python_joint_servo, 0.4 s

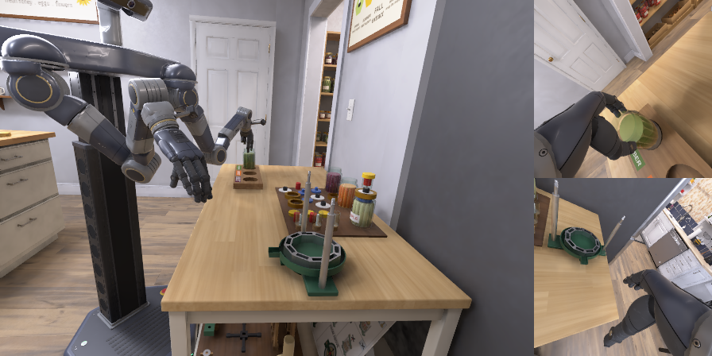R joints -62 47 50 112 -41 -98 -13, 475 -77 209, 0 0 -100, 100 0 0, 96, tips 15 -12 123, 21 106 124, 4 106 125, -13 107 122, -28 104 102. L joints 92 39 2 85 -17 -90 21, 16 729 144, 0 0 -100, 49 -87 0, 55, tips 15 -12 124, 23 -82 126, 5 -82 125, -10 -43 56, -22 -42 51. Torso joints 592. Base. Camera 927 -436 406, -53 80 -28, 82 56 5
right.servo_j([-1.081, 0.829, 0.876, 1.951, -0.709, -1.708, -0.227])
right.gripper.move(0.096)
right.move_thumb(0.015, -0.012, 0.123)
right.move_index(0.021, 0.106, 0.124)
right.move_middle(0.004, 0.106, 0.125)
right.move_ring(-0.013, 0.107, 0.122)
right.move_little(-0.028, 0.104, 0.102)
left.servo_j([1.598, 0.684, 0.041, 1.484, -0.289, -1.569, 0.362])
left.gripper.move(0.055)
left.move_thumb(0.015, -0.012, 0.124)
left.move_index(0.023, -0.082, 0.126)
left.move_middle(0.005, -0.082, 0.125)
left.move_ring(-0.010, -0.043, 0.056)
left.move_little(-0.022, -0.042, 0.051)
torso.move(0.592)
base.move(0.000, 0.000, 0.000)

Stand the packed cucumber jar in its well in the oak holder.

right.servo_j([-1.081, 0.829, 0.877, 1.952, -0.708, -1.708, -0.227])
left.servo_j([1.597, 0.665, 0.044, 1.478, -0.290, -1.544, 0.368])
left.gripper.move(0.040)
left.move_thumb(0.017, -0.047, 0.116)
left.move_index(0.022, -0.063, 0.123)
left.move_middle(0.006, -0.063, 0.121)
